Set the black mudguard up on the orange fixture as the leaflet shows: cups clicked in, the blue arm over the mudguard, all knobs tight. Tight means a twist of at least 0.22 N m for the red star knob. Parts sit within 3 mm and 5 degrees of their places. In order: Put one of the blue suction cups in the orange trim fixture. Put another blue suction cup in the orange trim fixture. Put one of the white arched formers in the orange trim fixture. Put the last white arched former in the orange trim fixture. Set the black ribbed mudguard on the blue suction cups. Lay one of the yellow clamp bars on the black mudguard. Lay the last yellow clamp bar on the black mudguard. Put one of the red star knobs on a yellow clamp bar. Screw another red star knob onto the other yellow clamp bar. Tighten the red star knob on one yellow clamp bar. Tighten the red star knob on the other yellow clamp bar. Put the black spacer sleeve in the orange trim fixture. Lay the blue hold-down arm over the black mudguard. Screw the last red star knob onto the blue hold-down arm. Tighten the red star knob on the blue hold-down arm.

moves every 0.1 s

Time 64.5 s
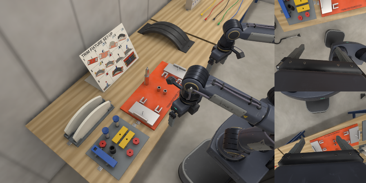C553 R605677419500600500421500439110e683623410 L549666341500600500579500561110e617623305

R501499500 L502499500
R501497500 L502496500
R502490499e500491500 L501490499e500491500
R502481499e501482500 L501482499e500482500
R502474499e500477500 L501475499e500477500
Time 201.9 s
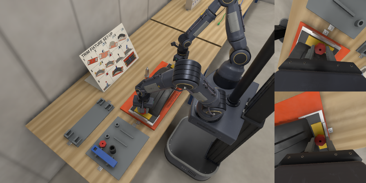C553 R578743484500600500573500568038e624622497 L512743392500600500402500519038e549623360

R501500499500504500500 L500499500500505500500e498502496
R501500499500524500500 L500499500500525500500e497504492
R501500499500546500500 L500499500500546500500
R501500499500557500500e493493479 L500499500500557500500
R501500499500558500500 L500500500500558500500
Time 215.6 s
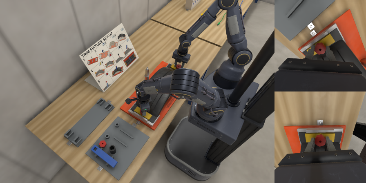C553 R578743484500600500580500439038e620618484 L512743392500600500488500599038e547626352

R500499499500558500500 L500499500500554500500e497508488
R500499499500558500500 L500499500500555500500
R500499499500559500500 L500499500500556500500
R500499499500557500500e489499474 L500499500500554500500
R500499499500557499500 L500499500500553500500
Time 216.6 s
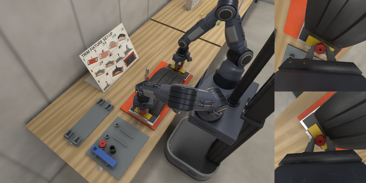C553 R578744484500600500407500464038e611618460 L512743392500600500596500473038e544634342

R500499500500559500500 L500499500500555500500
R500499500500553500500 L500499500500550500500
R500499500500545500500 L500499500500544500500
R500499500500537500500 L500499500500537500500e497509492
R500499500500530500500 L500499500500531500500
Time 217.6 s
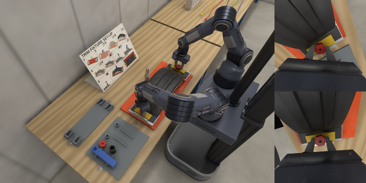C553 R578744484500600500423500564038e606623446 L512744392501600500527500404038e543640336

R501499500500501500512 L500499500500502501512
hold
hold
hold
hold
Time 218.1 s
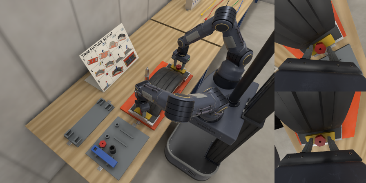C553 R577743484500600500424500565050e606623446 L512744392500600500526500403050e543640336

hold
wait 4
L502499501
hold
hold
hold
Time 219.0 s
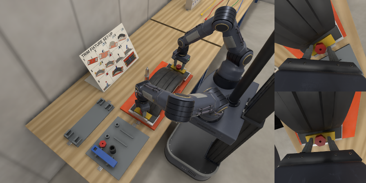C553 R578744484500600500424500565050e606623446 L512744392500600500525500403050e543640336

R501486500 L502486500500492500500
R501470501 L501472499500484500500
R503458502 L500462497500479500500
R507454505e530485488 L496460493500476500496
R515459513 L487470483500477500500
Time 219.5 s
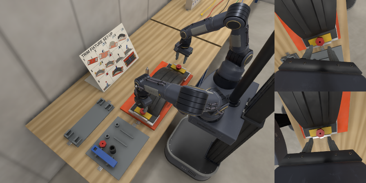C553 R579726486500600500424500565050e617617441 L511728390500600500555500417050e552630337

R524464522 L478481470500479500500e513495494
R531473529 L470490459500481500500
R534479532 L464494453500482500500
R536482533 L463497451500482500500
R536483533 L463499450499482500500
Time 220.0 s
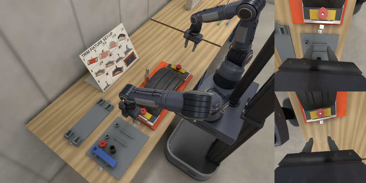C553 R595713501499600500424500565050e631609448 L493724367500600501580500441046e555631333

R533484530 L463501449499481500500e489519488
R528486526 L462503449499481501500e486523487
R520490518 L463506450500480501500
R513494511 L466509454500479500500
R507498505 L474515465499486500500
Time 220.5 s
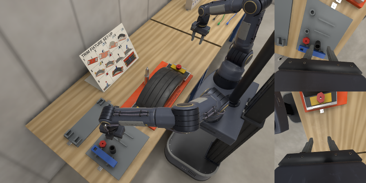C553 R606708511500600500424500565050e639607454 L473728341501600501596499473046e547643327

R503499502 L482519477499494501500
L492517489
L498512496
hold
L501501501
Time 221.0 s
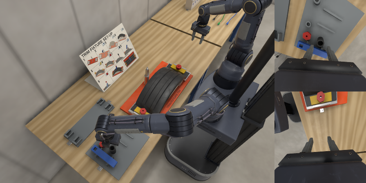C553 R606707511500600500424500565050e639607454 L470735337500600500597500475046e543649326

hold
hold
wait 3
L502508500
L502518500
L502524500
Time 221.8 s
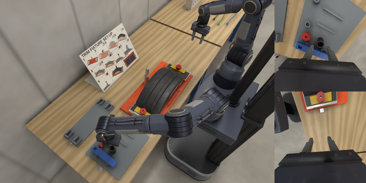C553 R606707511500600500424500565050e639607454 L470739337500600500597500475046e542651326

L502523500
L502521500
L502516501
L501511501
L501507500e498507497
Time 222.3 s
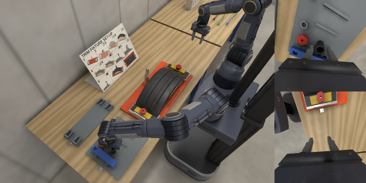C553 R606707511500600500424500565050e639607454 L470749337500600500597500475046e539656325

hold
hold
hold
L502499501500499500460
L502499501500500500460
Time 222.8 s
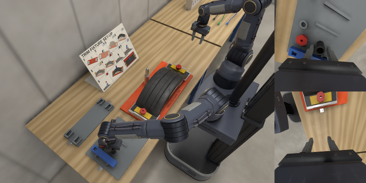C553 R606707511500600500424500565050e639607454 L470750337500600500597500476046e539657324

L501499500500500500460
L501499500500500500460
L501499500500500500490
L501499500500500500490
L501499500500500500490
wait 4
L502487501
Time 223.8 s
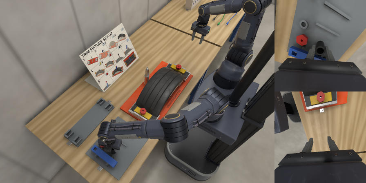C553 R606707511500600500424500565050e639607454 L470750337500600500597500475033e539657324

L502474501
L501466500
L501466500
L503465505
L506467512500499500500
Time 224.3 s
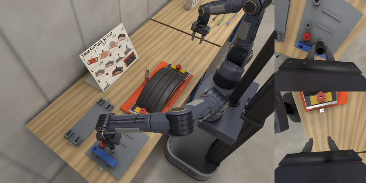C553 R606707511500600500424500565050e639607454 L470733338500600500597500475033e543648326

L511472525500493500500e509481508
L516475538500488500500e509479511
L521477550500484500500
L523477556500483500500
L525477560500483500500
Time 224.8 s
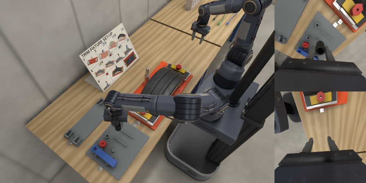C553 R606707511500600500424500565050e639607454 L479720362500600499600500500033e548636334

L525478559501483500500
L525477560501483500500
L524477559500483499500e501489518
L524477560500483499500
L524478558501483500500
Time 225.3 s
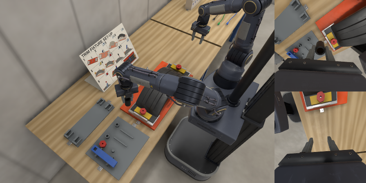C553 R606707511500600500424500565050e639607454 L492709393500600500595500531033e550627345

L525478559501482500500
L525480559500482500500
L525482559500482500500
L526484559500482500500e487502526
L528487561501482500500e485504529
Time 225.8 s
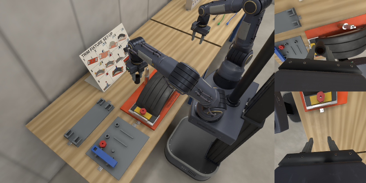C553 R606707511500600500424500565050e639607454 L505699425500600499580501560033e546625358

L528490560501484500500e486505533
L530494559501484500500e488505538
L529497557500483500500e490506541
L525503547500485500500e491507536
L518509534501490500500
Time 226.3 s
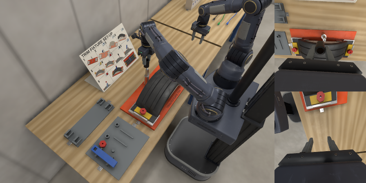C553 R606708512500600500424500565050e639607454 L519699453500600499561501580033e540628377

L510512518501495500500
L504510507501498500500
L502505501
hold
hold
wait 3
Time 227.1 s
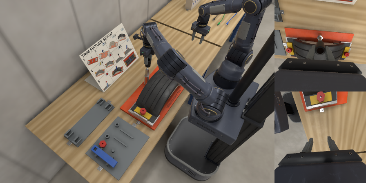C553 R606708511500600500424500565050e639607454 L520702456500600500558500581033e539630381

L500499498
hold
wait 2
L501500500
hold
hold
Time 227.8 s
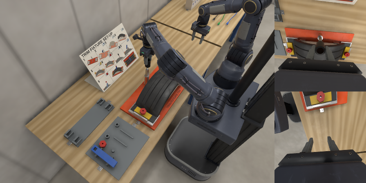C553 R606708512500600500424500565050e639607454 L520702456500600500558500581033e539630381

hold
L500507500
L500516500
L500521500
L501520500
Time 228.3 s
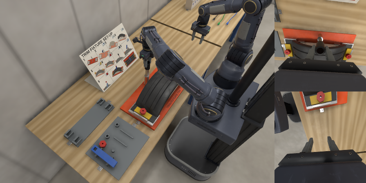C553 R606708512500600500424500565050e639607454 L520709456500600500558500581033e538631382

L501519499
L501520499
L501520500
L501519500
L501519499
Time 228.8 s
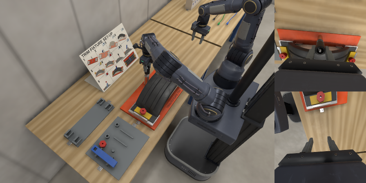C553 R606708511500600500424500565050e639607454 L520720457500600500558500581033e535634384

L501518499
L501514499e494509503
L501509500
L501505500
hold
hold
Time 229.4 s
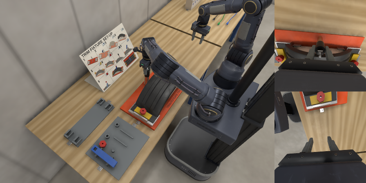C553 R606708511500600500424500565050e640607454 L520726456500600500558500581033e533637385

L501500499500500500513
hold
hold
hold
hold
hold
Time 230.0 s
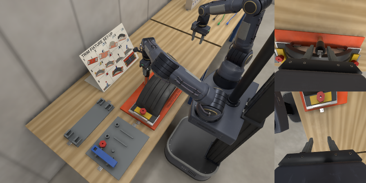C553 R606708511500600500424500565050e640607454 L520726456500600500558500581046e533637385

L501485500
L500470500
L500457498
L499455495500500500504
L492466485
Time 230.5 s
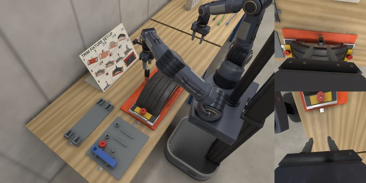C553 R606708511500600500424500565050e640607454 L519708455500600500558500581046e538631382

L484481472e504493478
L475494458e503496469
L469501447e505496465
L466505441e507497465
L466505441e507498468
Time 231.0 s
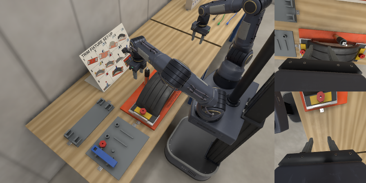C553 R606707511500600500424500565050e639607454 L504707430500600501558500581050e541628366

L467506442e506500473
L466507441e505502475
L466509441e503505478
L467510444e500507481
L466511444e497510483
